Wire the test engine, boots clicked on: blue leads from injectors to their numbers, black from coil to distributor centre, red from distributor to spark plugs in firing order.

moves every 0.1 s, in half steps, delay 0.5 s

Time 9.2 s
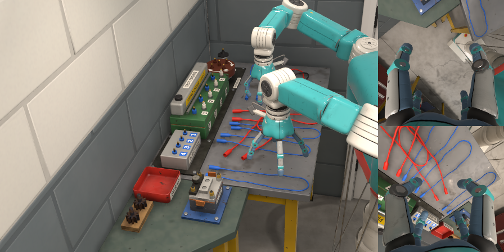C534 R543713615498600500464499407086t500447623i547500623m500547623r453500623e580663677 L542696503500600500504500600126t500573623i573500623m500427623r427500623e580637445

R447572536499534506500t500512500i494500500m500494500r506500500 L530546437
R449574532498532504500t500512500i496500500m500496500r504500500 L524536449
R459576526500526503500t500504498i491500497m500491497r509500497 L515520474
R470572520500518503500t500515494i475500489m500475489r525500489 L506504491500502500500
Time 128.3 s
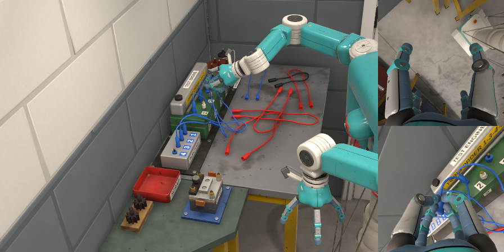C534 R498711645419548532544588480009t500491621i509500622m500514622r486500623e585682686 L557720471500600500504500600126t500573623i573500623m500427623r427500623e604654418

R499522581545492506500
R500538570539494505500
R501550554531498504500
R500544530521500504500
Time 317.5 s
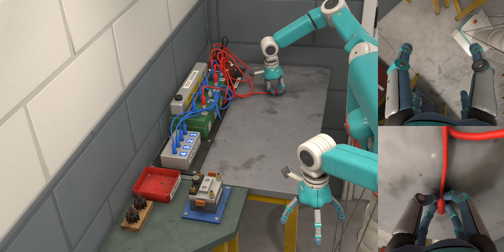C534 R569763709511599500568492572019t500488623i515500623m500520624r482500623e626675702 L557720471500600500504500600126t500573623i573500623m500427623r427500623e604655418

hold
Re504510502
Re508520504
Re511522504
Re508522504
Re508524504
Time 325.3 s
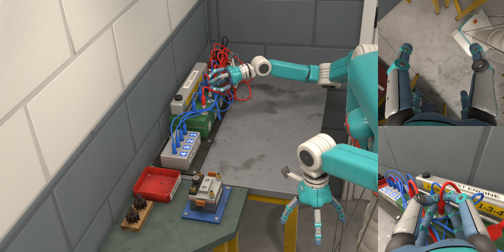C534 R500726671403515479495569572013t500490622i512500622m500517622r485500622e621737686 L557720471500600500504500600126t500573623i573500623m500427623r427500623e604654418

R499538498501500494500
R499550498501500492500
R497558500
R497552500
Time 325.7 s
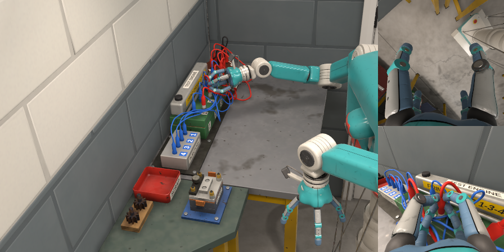C534 R500727671403515479495569572013t500490622i512500622m500517622r485500622e621738686 L557720471500600500504500600126t500573623i573500623m500427623r427500623e604654418

R497548500e504502502
R497524500
R497502500
R497494500
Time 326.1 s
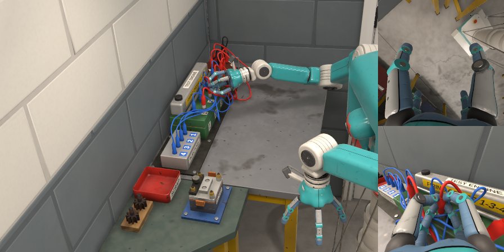C534 R500729670403514479494569572013t500490622i512500622m500517622r486500622e621738685 L558720471500600501504499600126t500573623i573500623m500427623r427500623e604654418

R499490498
R499490498
hold
hold
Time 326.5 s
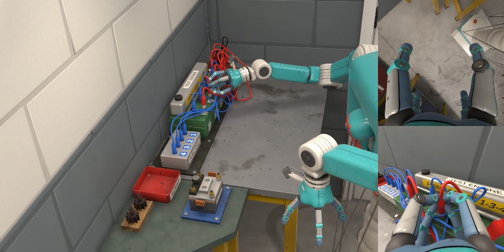C534 R500729671403516479496569572013t500490622i512500622m500517622r486500622e621738686 L558720471500600501504499600126t500573623i573500623m500427623r427500623e604655418

R499492498t500515490i477500484m500475484r524500484
Rt500496499i497500496m500494496r504500496
R500492500500500500500t500474502i523500502m500519501r479500502
R503490500t500467502i532500502m500528501r471500501
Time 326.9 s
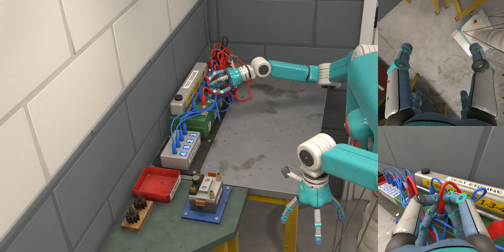C534 R499728671404519479498569572013t500490622i512500622m500517622r485500622e621737686 L557720471500600500504500600126t500573623i573500623m500427623r427500623e604655418

R514488502t500469501i533500502m500530501r468500501
R528486504t500485499i519500500m500517500r474500498
R551474511502500499500i512500499m500506499r481500497
R570466512502500493500i504500500
R572460503506500475500i501500500r495500499e545448539
R563456487509500456500i499500500r506500501e515416549
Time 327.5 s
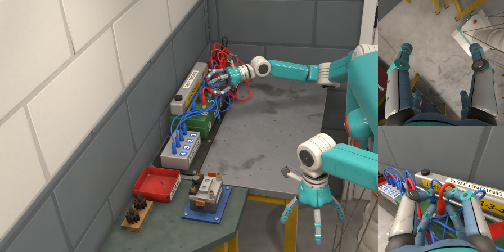C534 R499727671404518479497569572046t500470624i527500623m500529623r472500623e621737687 L557720471500600500504500600126t500573623i573500623m500427623r427500623e604655418

R551456474512500443500r510500502e483392551
R542460466512498440500
R536462465513500445500r506500501
R533464467512500453500
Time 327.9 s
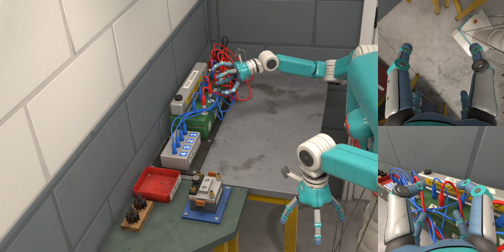C534 R509723672404521479499569573076t500455623i546500623m500545623r446500621e629734690 L557720471500600500504500600126t500573623i573500623m500427623r427500623e604655418

R527470472507500467500
R518480481503500480500
R510490490
hold
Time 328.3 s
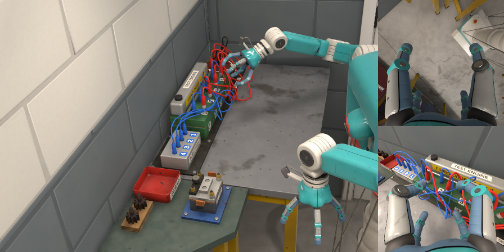C534 R521715668419556482523558578076t500455623i545500623m500545623r452500623e627713700 L557720471500600500504500600126t500573623i573500623m500427623r427500623e604655418

hold
hold
hold
hold
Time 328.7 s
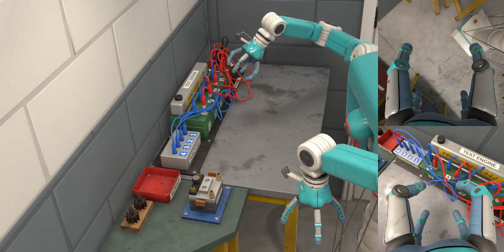C534 R527709662437576486537545581076t500455623i545500623m500545623r455500623e619698701 L557720471500600500504500600126t500573623i573500623m500427623r427500623e604655418

hold
hold
hold
R503496500
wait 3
R500498500
hold
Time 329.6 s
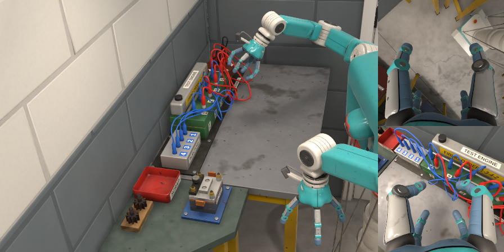C534 R528709661437577486537545581076t500455623i545500623m500545623r455500623e619698701 L557720471500600500504500600126t500573623i573500623m500427623r427500623e604655418

hold
hold
hold
hold
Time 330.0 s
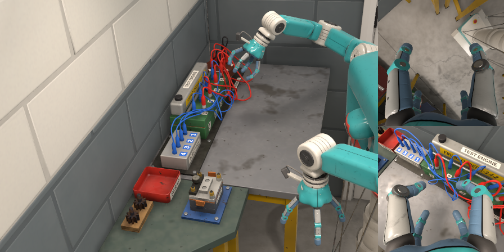C534 R528709661437577486537545581076t500455623i545500623m500545623r455500623e619698701 L557720471500600500504500600126t500573623i573500623m500427623r427500623e604655418

hold
hold
hold
hold
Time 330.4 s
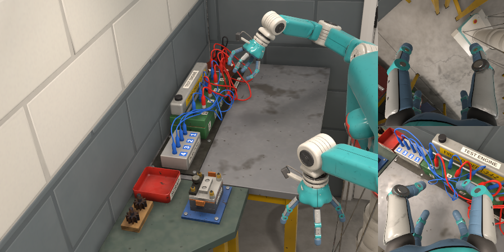C534 R528709661437577486537545581076t500455623i545500623m500545623r455500623e619698701 L557720471500600500504500600126t500573623i573500623m500427623r427500623e604655418

done
